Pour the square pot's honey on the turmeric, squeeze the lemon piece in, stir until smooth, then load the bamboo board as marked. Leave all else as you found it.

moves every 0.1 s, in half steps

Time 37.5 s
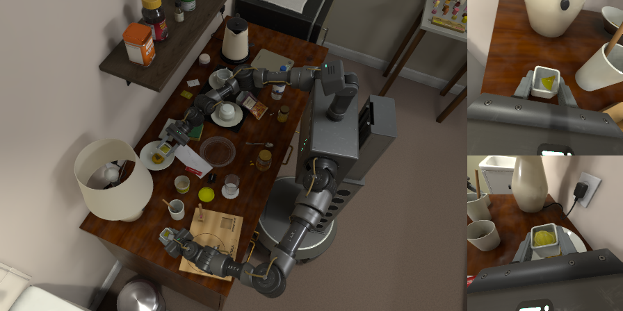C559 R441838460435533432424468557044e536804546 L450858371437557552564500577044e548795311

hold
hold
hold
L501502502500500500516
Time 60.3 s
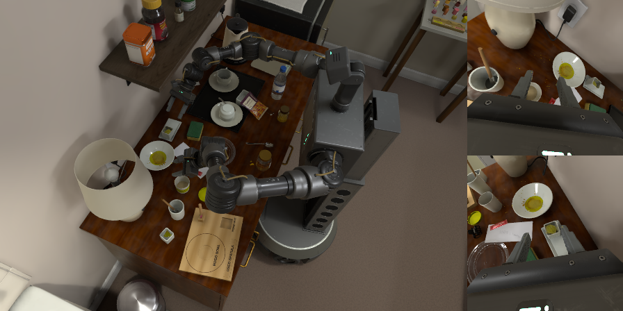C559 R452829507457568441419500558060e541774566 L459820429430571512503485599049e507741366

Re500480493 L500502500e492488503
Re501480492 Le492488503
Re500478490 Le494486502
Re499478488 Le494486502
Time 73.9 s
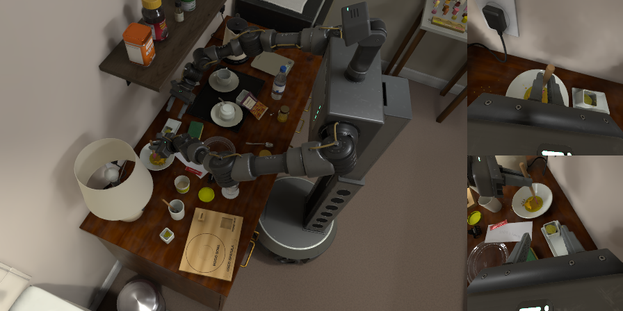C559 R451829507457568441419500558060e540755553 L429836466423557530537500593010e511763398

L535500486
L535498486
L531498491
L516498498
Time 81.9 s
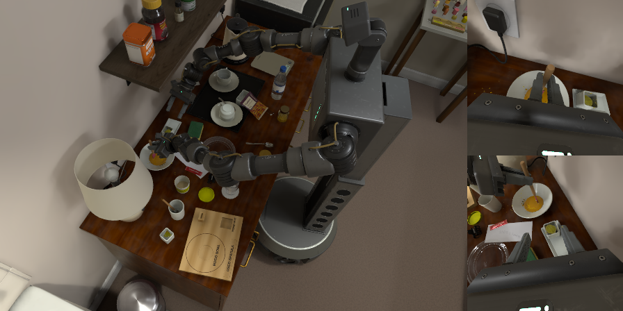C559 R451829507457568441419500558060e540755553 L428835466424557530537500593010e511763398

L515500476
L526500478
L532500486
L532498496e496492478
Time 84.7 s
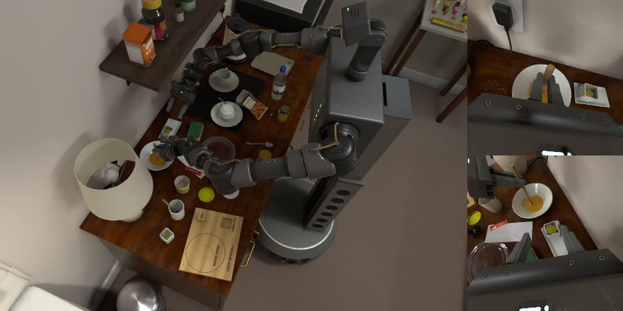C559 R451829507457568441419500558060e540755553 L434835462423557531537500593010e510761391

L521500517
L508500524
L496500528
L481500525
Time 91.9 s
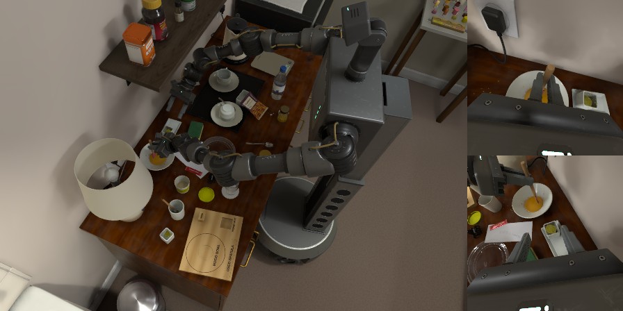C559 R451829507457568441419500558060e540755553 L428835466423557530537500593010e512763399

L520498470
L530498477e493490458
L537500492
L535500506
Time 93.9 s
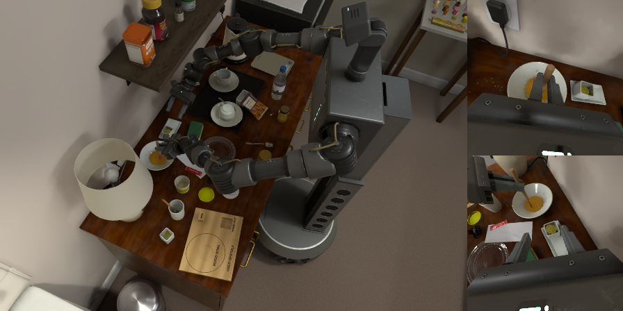C559 R451829507457568441419500558060e540755553 L435835466423557531537500593010e511762391

L474500525
L467500516
L466500501
L470500490
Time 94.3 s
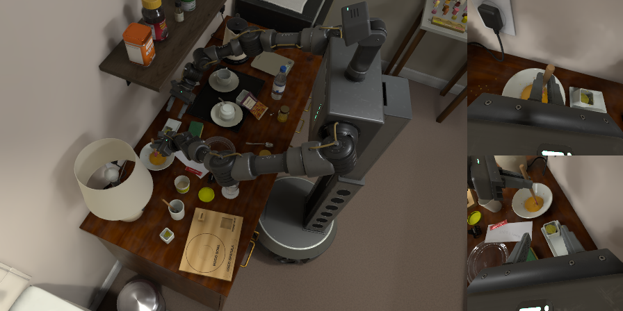C559 R451829507457568441419500558060e540755553 L429835468424557530537500593010e511763399

L488500484
L506502485
L523502485
L535502486
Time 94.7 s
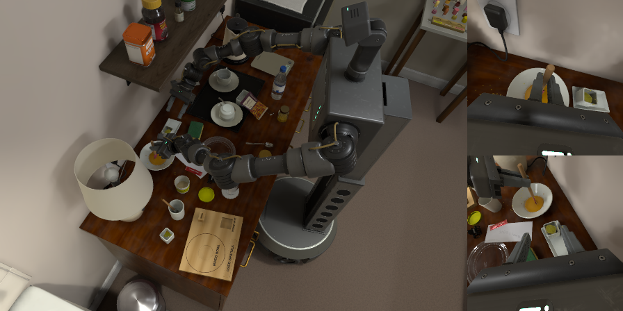C559 R451829507457568441419500558060e540755553 L431836465423557530537500593010e511763396

L535498486
L530496490
L516498498
L501500504
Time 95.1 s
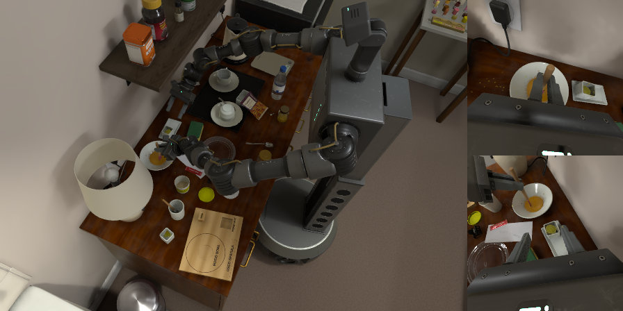C559 R451829507457568441419500558060e540755553 L435835464423557530537500593010e511762390

L484502512
L471502515
L465500514
L466498511
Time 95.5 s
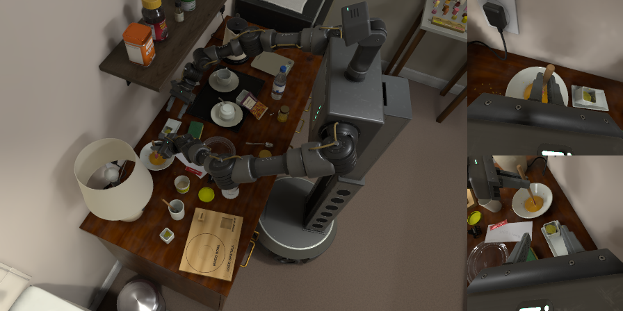C559 R451829507457568441419500558060e540755553 L430836466424557530537500593010e511763396

L476496501
L487496490
L506498478
L519498473
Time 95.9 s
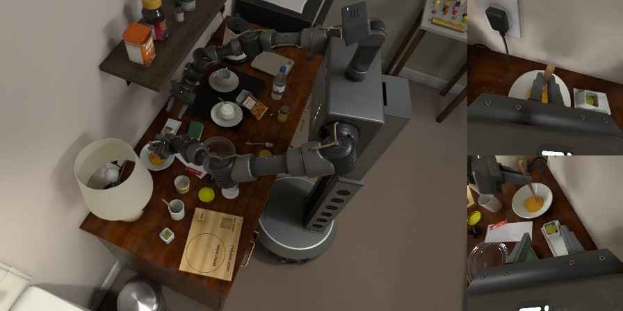C559 R451829507457568441419500558060e540755553 L428835464423557530537500593010e511763397

L531500478
L537498492
L535500506
L526500518
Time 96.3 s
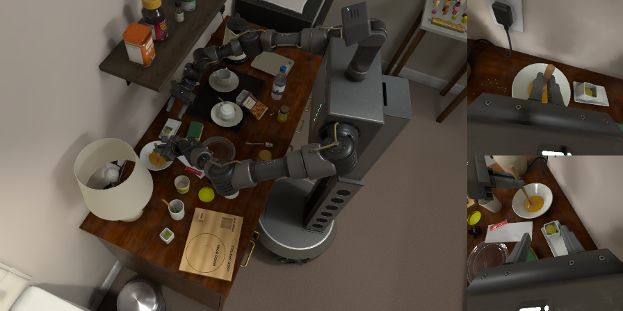C559 R451829507457568441419500558060e540755553 L435835463423557530537500593010e511762390

L508500527
L492500532
L474500525
L467500516
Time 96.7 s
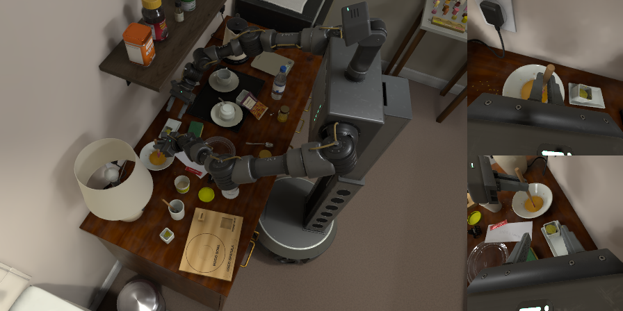C559 R451829507457568441419500558060e540755553 L433835468423557530537500593010e511763395

L466500501
L470498490
L483494488
L498486491
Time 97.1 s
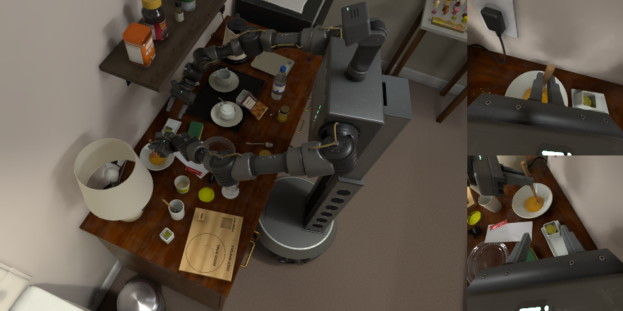C559 R451829507457568441419500558060e540755553 L428835467424557531537500593010e512763399

L508480494
L512476496
L514474495
L515476496
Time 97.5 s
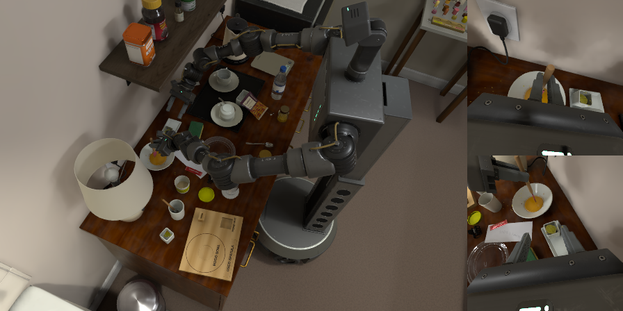C559 R451829507457568441419500558060e540755553 L430830466423557530537500593010e510760394

L512478493
L509482495e492482486
L506488498
hold
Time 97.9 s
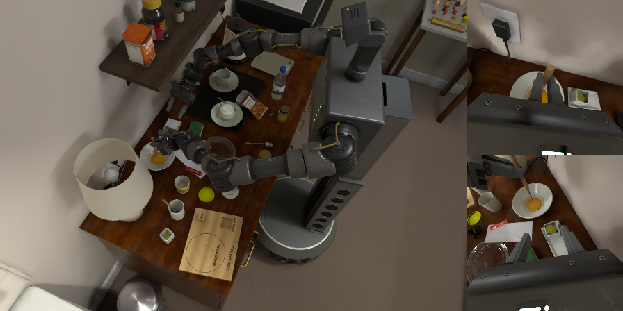C559 R451829507457568441419500558060e540755553 L432827465423557531537500593010e509757391

hold
hold
L500486500
L502470499
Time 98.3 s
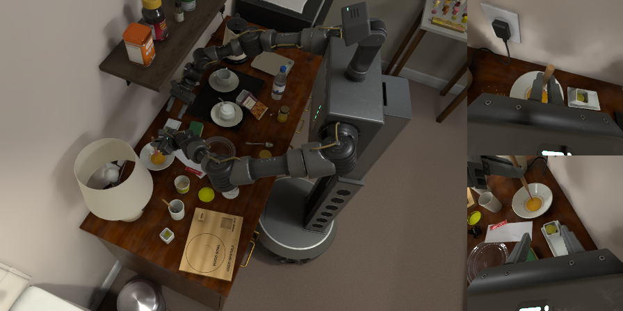C559 R451829507457568441419500558060e540755553 L432826465423557530537500593010e509757391

L502450493502498499500
L511442484502496496500
L525446460506490488500
L541452435510482480500
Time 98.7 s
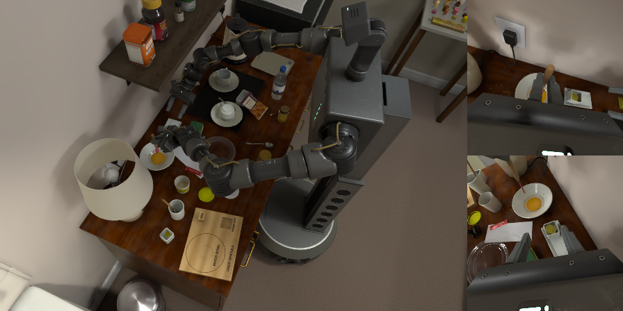C559 R451829507457568441419500558060e540755553 L435816461425559529533496594010e507752384

L553464414515476473500
L559472406515474471500
L561480402515472471500
L562482404514472469500
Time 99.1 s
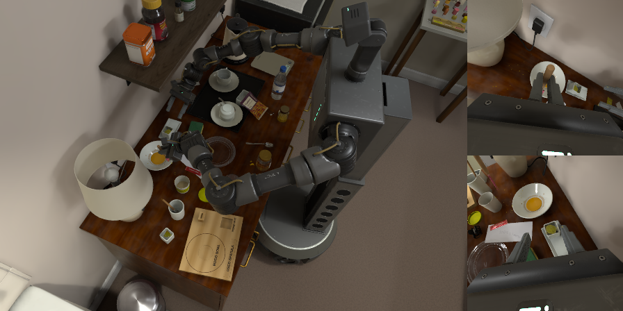C559 R451829507457568441419500558060e540755553 L446811443432570523515482597010e509750367

L563486401516472468500e519486427
L564490403516472468500e519480427
L566496402516472468500
L566498402516472468500
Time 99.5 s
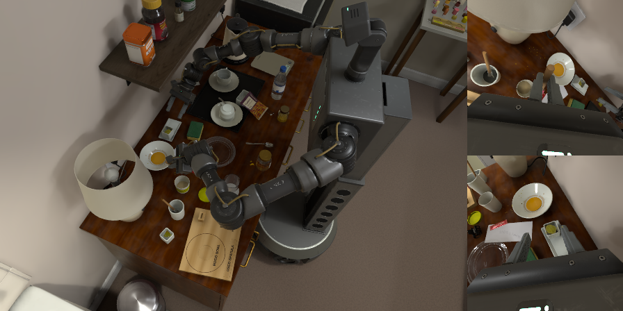C559 R451829507457568441419500558060e540755553 L458809425443580520493471595010e513747353

L566500402516472468500
L567500403516472468500
L567504403516472468500
L567504403516474468500
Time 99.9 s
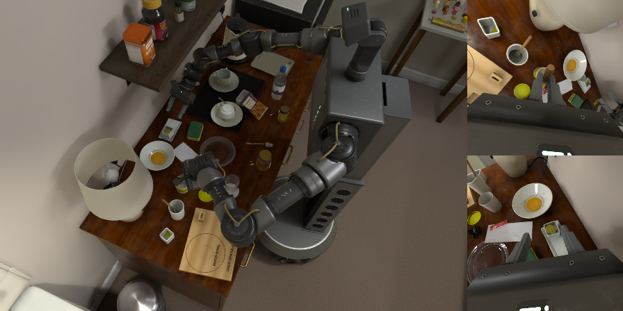C559 R451829507457568441419500558060e540755553 L470808407456588520469465589010e520744338

L567506403517474469500
L566506406517474469500
L568510408517472469500
L564514410516472468500
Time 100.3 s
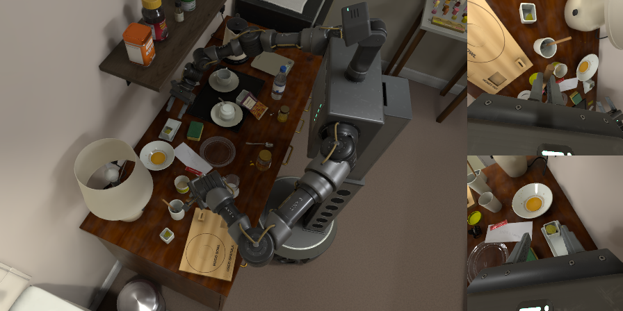C559 R451829507457568441419500558060e540755553 L482810389470593523448464577010e532741323

L563520411514472469500
L560526414515474471500
L561532415515474471500
L559536419517474469500
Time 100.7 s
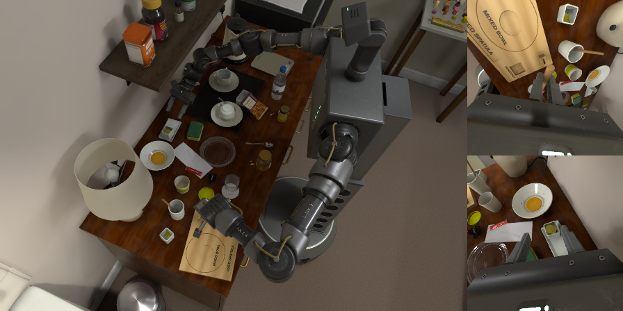C559 R451829507457568441419500558060e540755553 L494815373484595528429469563010e545738312

L556540422517474469500
L554546423515472471500
L554552426515472471500
L552558427515474471500
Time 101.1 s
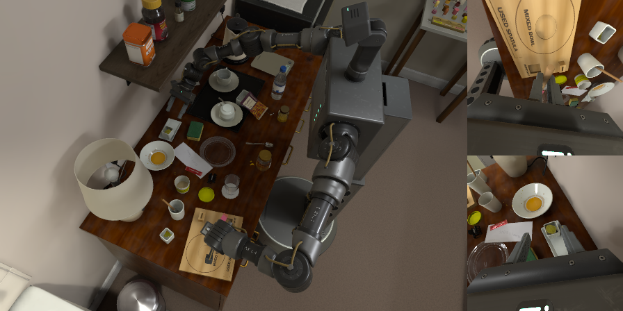C559 R451829507457568441419500558060e540755553 L504824358497593537414479546010e555737306

L551564428515474471500
L550568431515474471500
L548568435514474472500
L542564440513476475500
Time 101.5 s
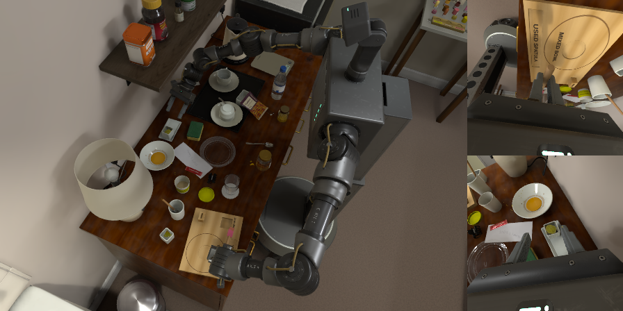C559 R451829507457568441419500558060e540755553 L513837345508588547404493529010e559739304

L533550454510482480500
L522534470507488487500
L512518486
L504506495500496497500
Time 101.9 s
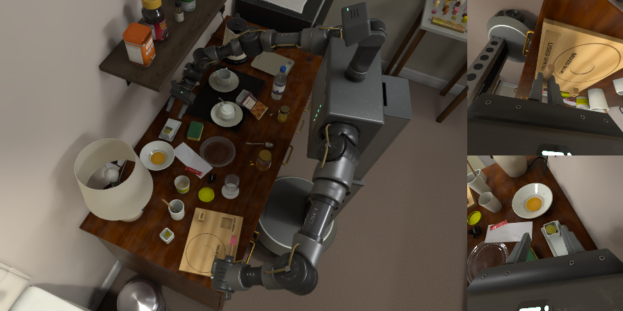C559 R451829507457568441419500558060e540755553 L517843340511585551402500522010e559743305

L500500500
L500498500500500500500
hold
hold
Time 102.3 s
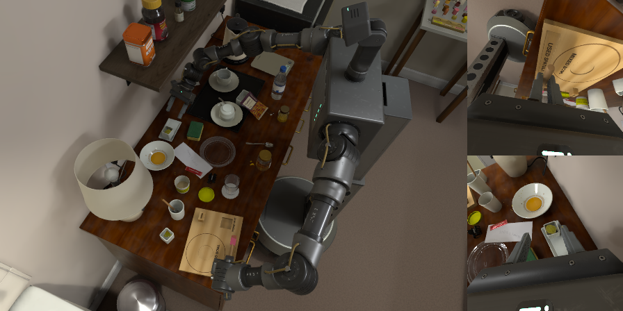C559 R451829507457568441419500558060e540755553 L517843340511585551402500521010e559743305

hold
L501508502e494498502
L501520502
L500536500
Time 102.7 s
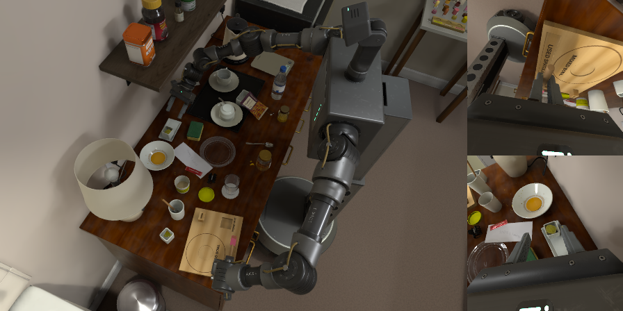C559 R451829507457568441419500558060e540755553 L517845340511585551402500521010e558743306

L500546500
L500548500502500499500
L502540499
L502532499
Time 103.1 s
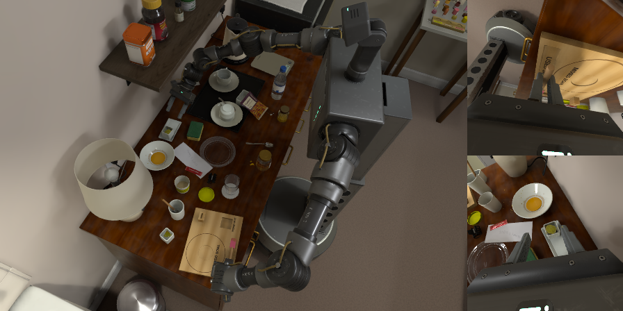C559 R451829507457568441419500558060e540755553 L518854340512585552402500521010e555749309

L500526500
L500522500
L500518500
hold
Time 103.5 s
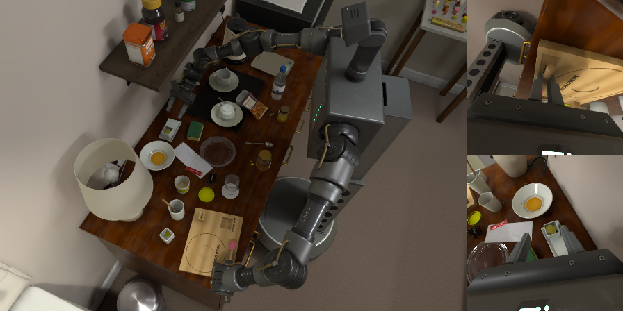C559 R451829507457568441419500558060e540755553 L517858340511585552402500521010e554752311

L500504500500500500511
hold
hold
hold
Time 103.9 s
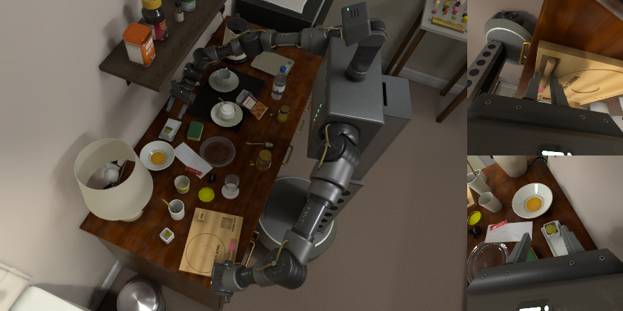C559 R451829507457568441419500558060e540755553 L517858340512585552402500521021e553752311

L500496500
L500486500
L500472500
L498448501500502503500
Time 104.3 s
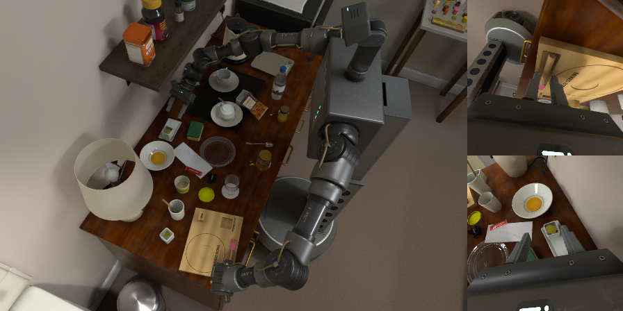C559 R451829507457568441419500558060e540755553 L517855340511585552402500521021e554751310

L495430504498504504540
L485432507496514511540
L473450511495524516540
L464476515494530522500
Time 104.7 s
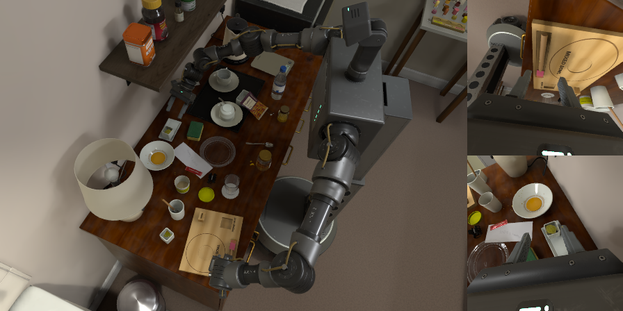C559 R452829507457568441419500558060e540755553 L514843341510587548405493532061e557743307

L461492515493532523500
L462500516491534525500
L461500515491532525500
L464500515491532525500
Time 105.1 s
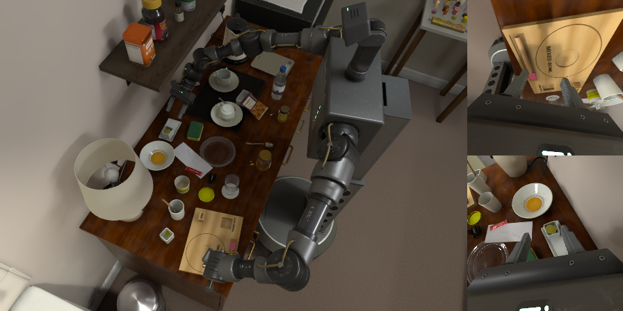C559 R451829507457568441419500558060e540755553 L507843344505591542416481552065e554743308

L462500516491532525500
L461500515491532525500
L459500516491532525500
L459500516491532525500
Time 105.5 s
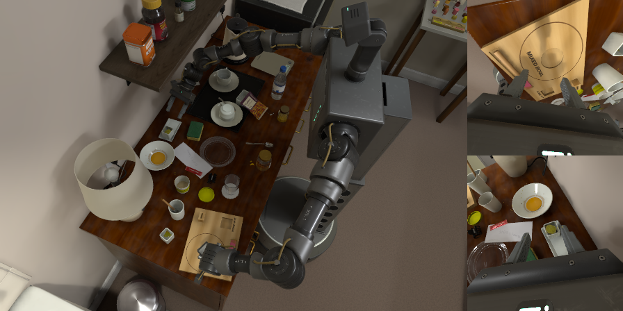C559 R451829507457568441419500558060e540755553 L499843347499593536433472569065e551744310

L461500518491532525500
L462500516491532525500
L461500515491532525500
L459500516491532525500
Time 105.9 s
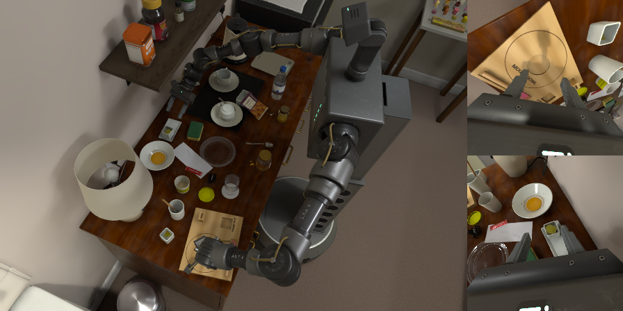C559 R451829507457568441419500558060e540755553 L492843350491594532455468583065e548745311

L459500516493532523500
L461498518492534526500
L462498516491532525500
L461498518491532525500
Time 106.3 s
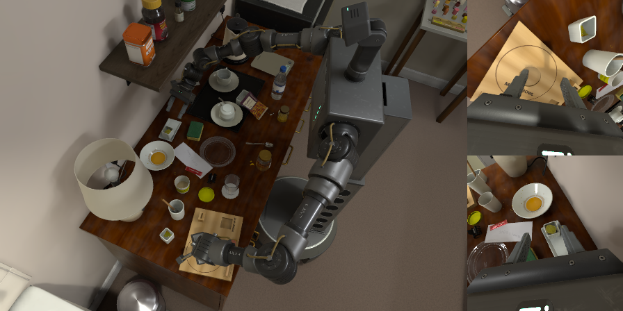C559 R451829507457568441419500558060e540755553 L484843353483594529479467592065e546745313

L459498516491532525500
L459498516492532526500e486498508
L461498518492532526500
L461498518493532523500
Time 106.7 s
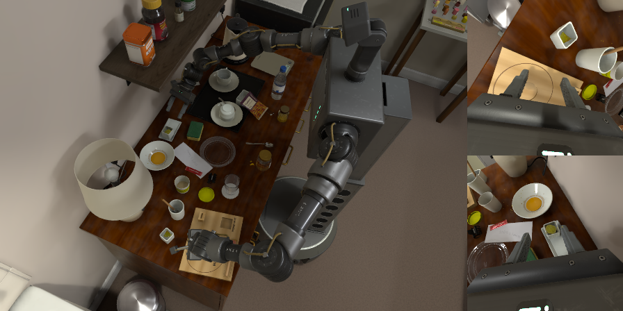C559 R451829507457568441419500558060e540755553 L476843356473592529505471596065e544746315

L461498518493532523500
L461498518491532525500
L462498519491532525500
L462496519491532525500
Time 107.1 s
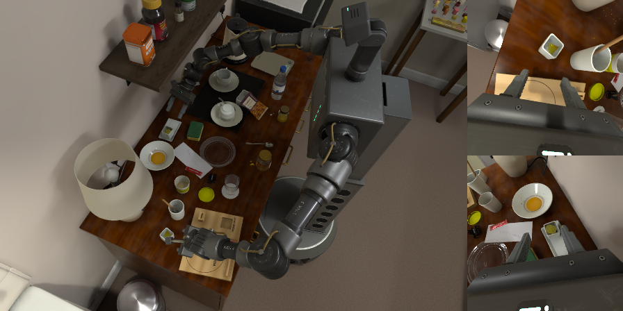C559 R451829507457568441419500558060e540755553 L469843360466589531529479593065e541747317

L461496518491532525500
L461496518492532526500
L462498519492532526500
L462498519493532523500
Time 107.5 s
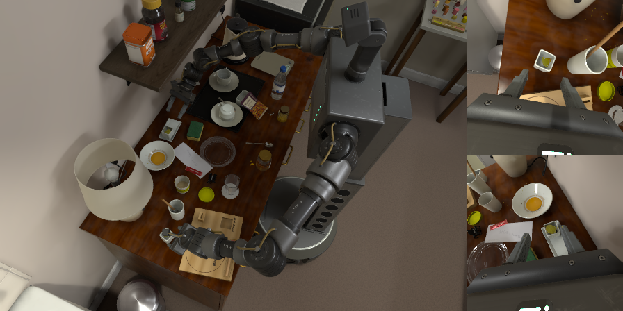C559 R451829507457568441419500558060e540755553 L461842363458584534551490586065e539748319

L463498518491530522500
L470496513493524518500
L481498512495516514500
L491498505
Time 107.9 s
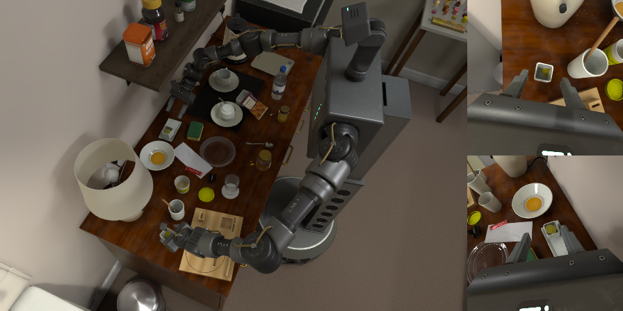C559 R451829507457568441419500558060e540755553 L456842366455581537563500577065e537750322

L498500501500504503500
hold
L500500500500500500500
hold
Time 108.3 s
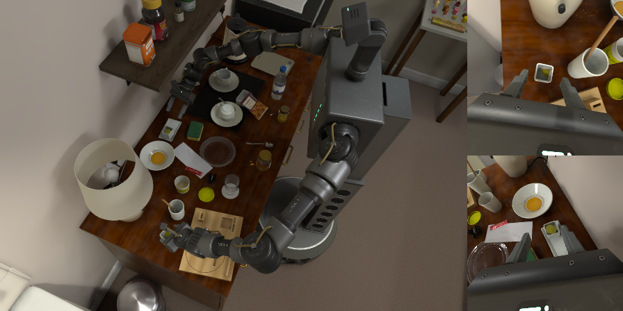C559 R451829507457568441419500558060e540755553 L456842366455581538564500577065e537750322

hold
L498508501
L495518504
L493528508
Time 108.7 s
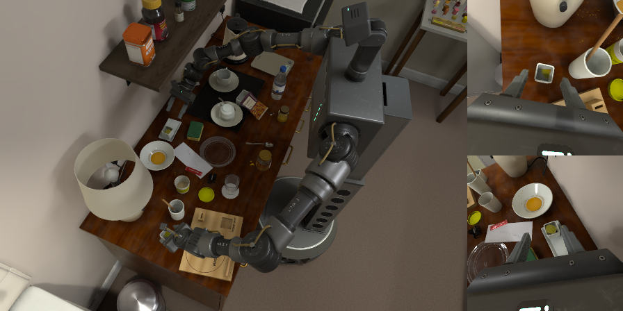C559 R451829507457568441419500558060e540755553 L455844366455581538564500577065e536751323

L490534510
L489538509
L489540509
L489538509
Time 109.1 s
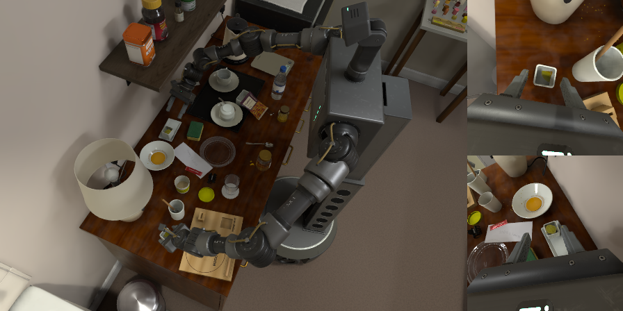C559 R451829507457568441419500558060e540755553 L453851368455581538564500577065e534756328

L490538510
L490532507
L492526506
hold
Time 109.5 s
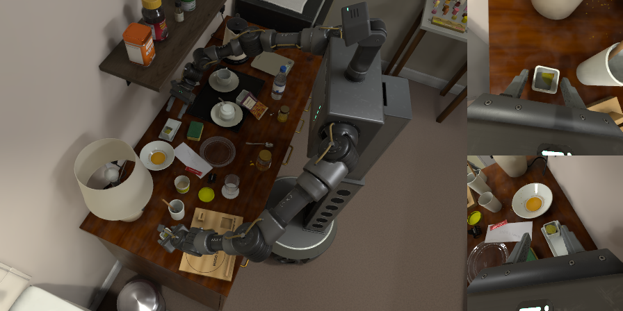C559 R451829507457568441419500558060e540755553 L452857369455581538564500577065e531760333

hold
L500500500
L500500500500500500468
hold
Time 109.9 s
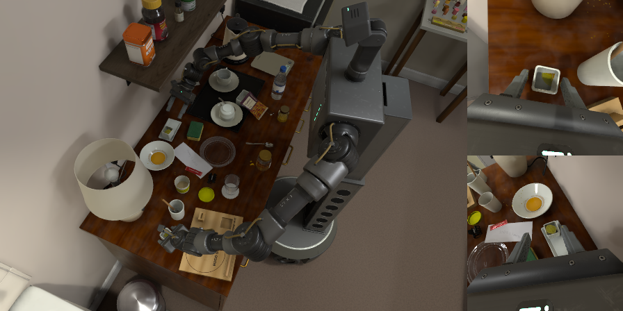C559 R451829507457568441419500558060e540755553 L451857369455581538564500577060e531761333

hold
hold
hold
hold
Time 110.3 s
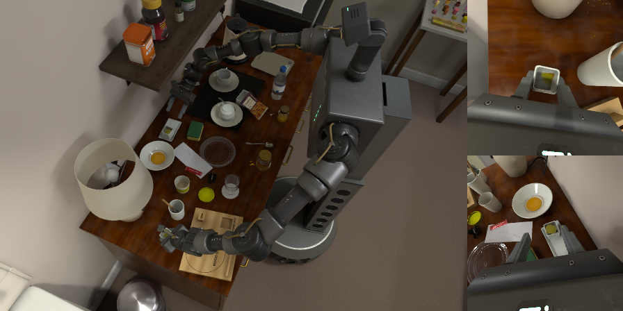C559 R451829507457568441419500558060e540755553 L451857369455581538564500577044e531761333

L500498500
L500486500
L503470500
L506446501
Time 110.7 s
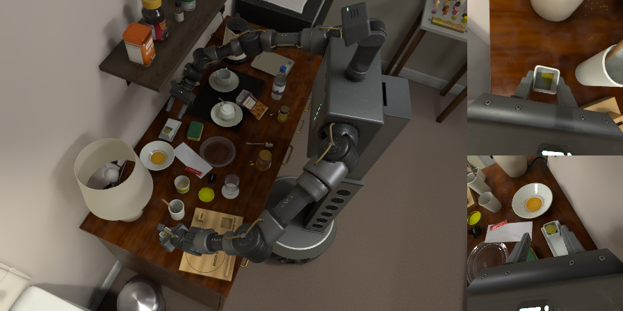C559 R451829507457568441419500558060e540755553 L452854369455581537564500577044e532760332

L514430502500498500500
L536422505500494500500
L562424508500488500500
L588432513502484499500
